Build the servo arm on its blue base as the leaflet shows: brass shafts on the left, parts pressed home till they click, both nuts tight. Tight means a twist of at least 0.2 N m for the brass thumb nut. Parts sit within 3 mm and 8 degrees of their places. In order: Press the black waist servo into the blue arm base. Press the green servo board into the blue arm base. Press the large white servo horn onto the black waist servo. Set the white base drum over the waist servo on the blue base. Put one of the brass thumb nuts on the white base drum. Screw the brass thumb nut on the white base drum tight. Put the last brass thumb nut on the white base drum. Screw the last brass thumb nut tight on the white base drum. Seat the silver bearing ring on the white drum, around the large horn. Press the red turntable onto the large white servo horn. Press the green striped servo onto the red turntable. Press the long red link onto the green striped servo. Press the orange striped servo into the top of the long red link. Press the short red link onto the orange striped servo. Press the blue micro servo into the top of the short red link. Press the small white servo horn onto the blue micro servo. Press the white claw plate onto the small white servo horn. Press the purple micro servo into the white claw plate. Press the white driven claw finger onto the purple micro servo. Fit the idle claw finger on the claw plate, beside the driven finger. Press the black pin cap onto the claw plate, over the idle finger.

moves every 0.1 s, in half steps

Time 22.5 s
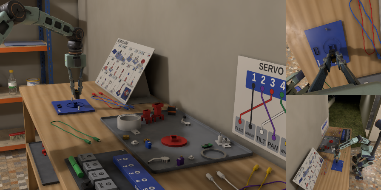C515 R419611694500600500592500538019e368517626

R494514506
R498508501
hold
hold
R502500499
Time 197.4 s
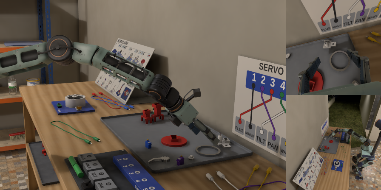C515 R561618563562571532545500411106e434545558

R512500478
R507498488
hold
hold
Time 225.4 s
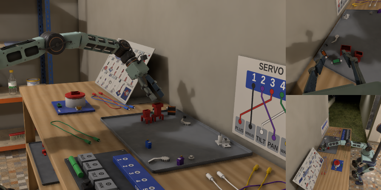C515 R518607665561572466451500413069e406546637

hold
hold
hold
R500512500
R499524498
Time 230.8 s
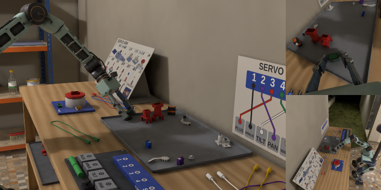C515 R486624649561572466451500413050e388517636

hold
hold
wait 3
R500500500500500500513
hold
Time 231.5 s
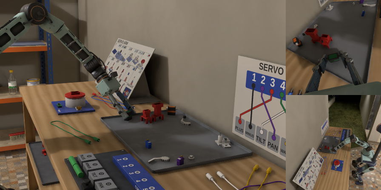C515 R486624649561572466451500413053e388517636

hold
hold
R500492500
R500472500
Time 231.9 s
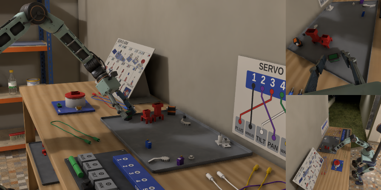C515 R486623649561572466451500413063e388516636

R500458500501504502500
R502462499504518507500
R502474499509532513496
R500486500514544517500
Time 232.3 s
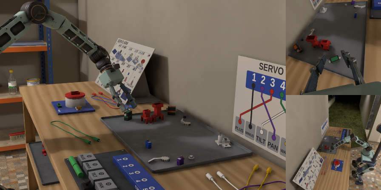C515 R486615649549577460437500423061e390515633

R497492499516550518487
R497496499521552518500
R500496500521554515488
R500494500522554512500
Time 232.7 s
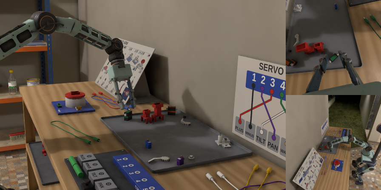C515 R485614649522588458412500453041e400525630

R498496501524556511492
R500496500524554508500
R502496499527554504500
R502496499527554502500
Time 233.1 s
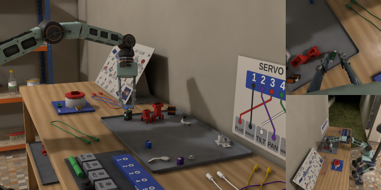C515 R485613649503596472400501493036e408533626

R503494501526554500500
R503494501527554497500
R503494501526552495500
R504494500523546495500
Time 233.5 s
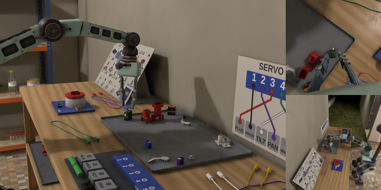C515 R486612649497600491405500532036e410530618

R504498500517538494500
R503502498513530494500
R502504499508518495500
R502510499503508498500
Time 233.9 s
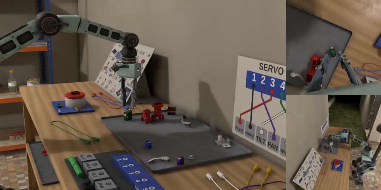C515 R487612649500600500413500549036e408524614

R500512500
hold
hold
hold
hold
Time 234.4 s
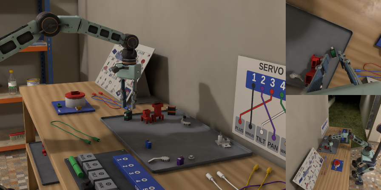C515 R487613649500600500413500549036e408525614

R500512500
R499522498
R499530498
R499530498502502499500
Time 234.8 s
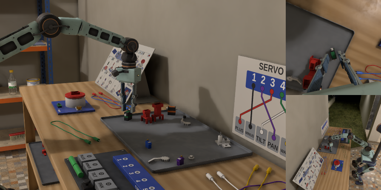C515 R487618648500600500413500549036e409526614

R500528500
R500524500
R500518500
R500512500
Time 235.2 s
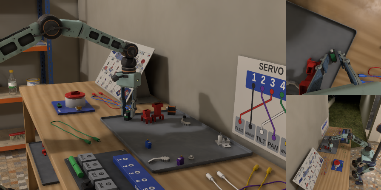C515 R487623648500600500413500550036e410527614

hold
hold
R500500500500500500464
hold
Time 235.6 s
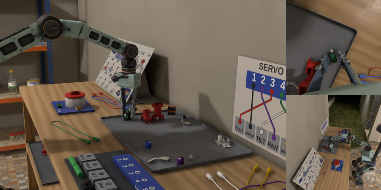C515 R487623648500600500413500550034e410527614

hold
hold
hold
hold
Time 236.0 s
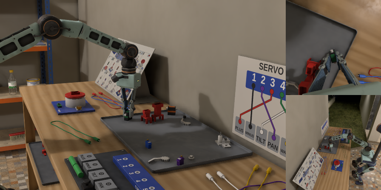C515 R487623648500600500413500550019e410527614

hold
hold
R498478501
R493456504
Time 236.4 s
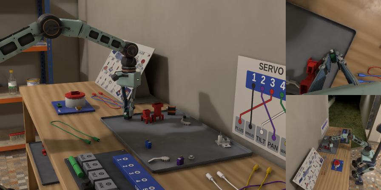C515 R486620649500600500413500550019e410527614

R477440517500504500500
R456438531500510500500
R435442547498518501500
R418448557498524501500
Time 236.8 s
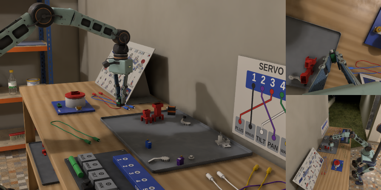C515 R475608656501600500419500558019e402516616

R410460563498528501500
R406466565500530500500
R403472567501532502500
R401478568499532503500
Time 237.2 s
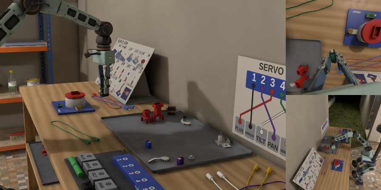C515 R454601671501600500434500576019e388505621

R401482568499532503500
R404486569498530501500
R406490568500528500500
R404492569500526500500
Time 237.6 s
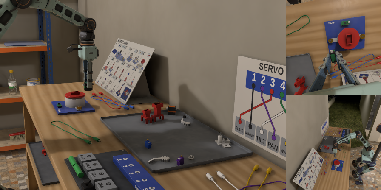C515 R433598686501600500453500588019e376500626

R413496561501522502500
R425500553501516502500
R442508539501510502500
R462510526
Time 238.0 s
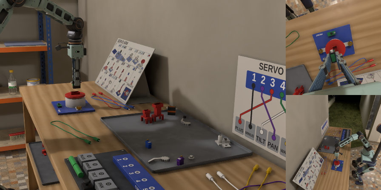C515 R418599696500600500462500593019e369498630

R483512514
R495512503500500500500
R500510500
hold
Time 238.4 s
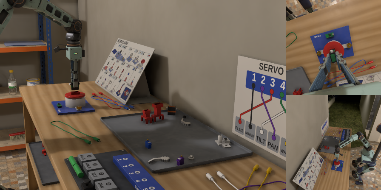C515 R417601697500600500462500593019e369499631

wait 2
R500502500
R500506500
R500510500500498500500
R500510500
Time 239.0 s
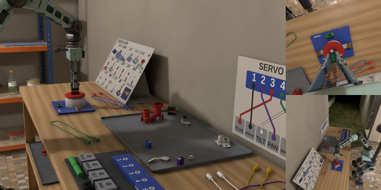C515 R417602697500600500462500592019e369499632

R500510500
R500510500
R500510500
R500510500
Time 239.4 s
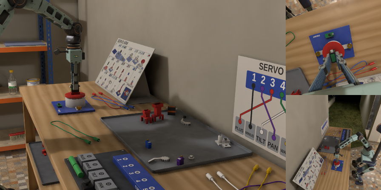C515 R417605697500600500461500592019e369500632

R499510498
R500510500
R500508500
hold
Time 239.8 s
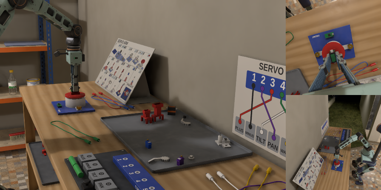C515 R417607697500600500461500592019e370500633

hold
R500508500
R500516500
R501522497
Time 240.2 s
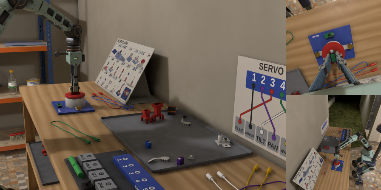C515 R417607697501600501461500592019e370500633

R501526497
R501526497
R501524497
R501516497
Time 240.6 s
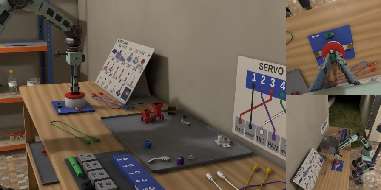C515 R417607697500600501461499592019e370501633

R501508497
R501502497
R501496497
R501494497
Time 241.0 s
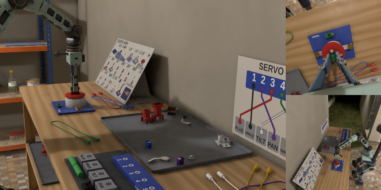C515 R417607697500600501461499592019e370500633

hold
hold
R500498500500500500500
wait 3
R499500498500500500510
hold
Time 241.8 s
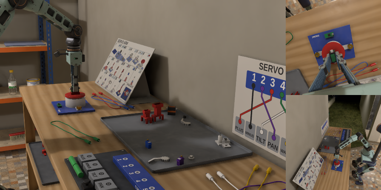C515 R417607697500600501461499592020e370500633

hold
R500500500
R500490500
R500468500
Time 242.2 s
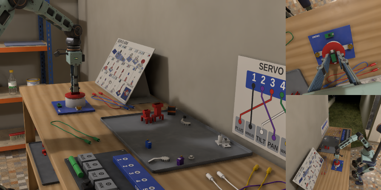C515 R417606697500600501461499592029e370500632

R511452495498504501500
R535448485497512502500
R560458471497524507500
R577472460498542511500
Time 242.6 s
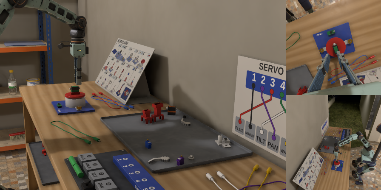C515 R423596694498600499470500595029e371500630

R585484458499558513503
R581492460499564513503
R575494461500566514500
R572494464502564515500
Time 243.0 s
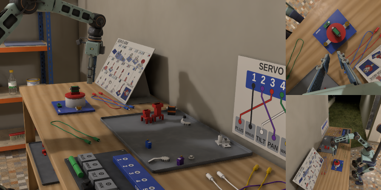C515 R441593685487599502516500599032e383506630

R568496466504564514505
R565498468505564511500
R563500469506564510500
R563500472509564511500
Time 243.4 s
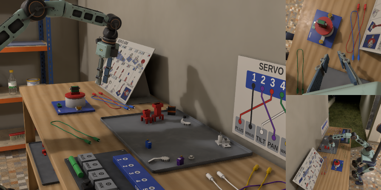C515 R455592678481597514560500580037e393512626

R563500472511564510505
R563500469512564507500
R562498470513564506500
R562500470515566505500
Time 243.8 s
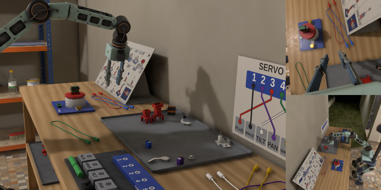C515 R469592672485594531590500543042e398514620

R562502470514564503500
R564502471513564501500
R566502470513564499500
R565504468515564498500
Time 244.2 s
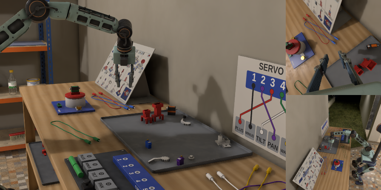C515 R483593665501590544600500496042e399512614

R568504466514564496500
R573506465513564494500
R576508463512566492500
R578510459511564491500
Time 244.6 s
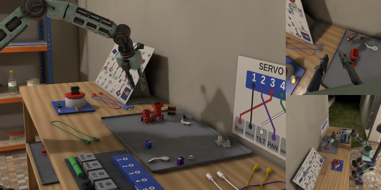C515 R498594658526585546587501450042e397509612

R581514460510562489500
R580520461508556490500
R568524469506542491500
R549528476503522493500
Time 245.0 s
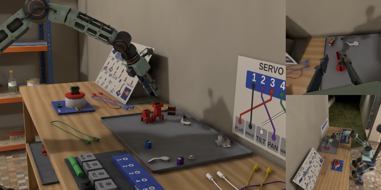C515 R515598649548579537560501420042e399513615

R529528486
R511522495
R503514501499500498500
hold
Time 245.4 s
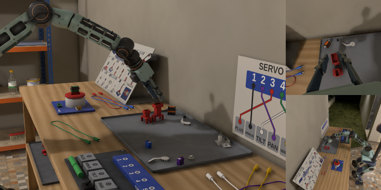C515 R519603647550579536557501418042e402516615

R499502503
hold
hold
hold
R500514500
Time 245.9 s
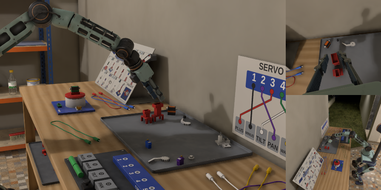C515 R519603648551579536558500418042e402516615

R500528500
R498536501
R497532499500498500500
R499526498
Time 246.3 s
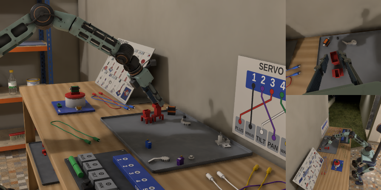C515 R518609648550579536558500419042e404518614

R502518499
hold
hold
R500500500500500500460
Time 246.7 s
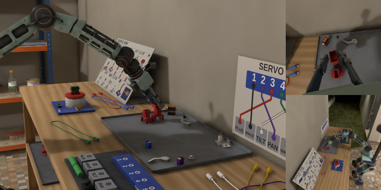C515 R519612648550579536558500419042e405519614

R500500500500500500460
R500500500500500500461
hold
hold
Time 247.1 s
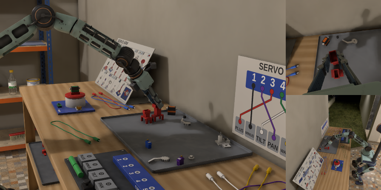C515 R519612648550579536558500419026e405519614

hold
hold
hold
R500476500
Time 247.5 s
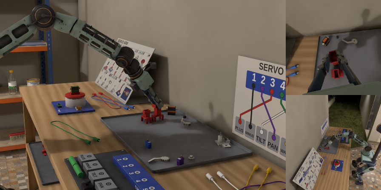C515 R518612648550579536558500419026e405519614

R499450498
R495422496498500501500
R491408496
R481394493496500505500
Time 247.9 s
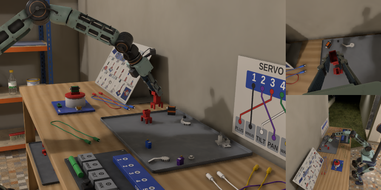C515 R517594647550579535558500419026e400513615

R471384485494500509500
R457384480491500515500
R442390476487500520500
R427402475483500525500
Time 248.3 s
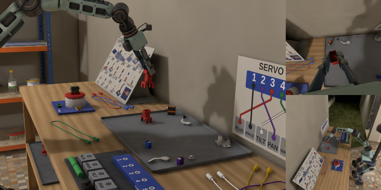C515 R506570642540587529558500419026e392505615

R417414475479498530500
R414432477478486528500
R417450482478472526500
R429464489482454521500
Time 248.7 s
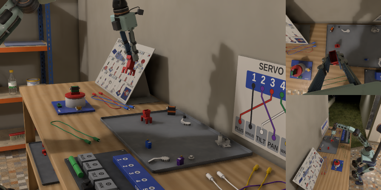C515 R488556637521596518569499428026e388502614

R439478494486438516500
R446486497490430511500
R450490499491430508500
R451492501492432505500
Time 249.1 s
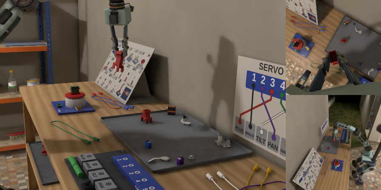C515 R477553637506599516595500470026e388501612

R452494502493430504500
R453494504495430503500
R457498506497430502500
R456500509498428501500
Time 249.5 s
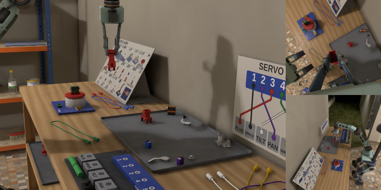C515 R467552638497599513598500522026e385498610

R458500508500428500500
R459500510503430501500
R462502510504430502500
R463504512503430505500e496500505
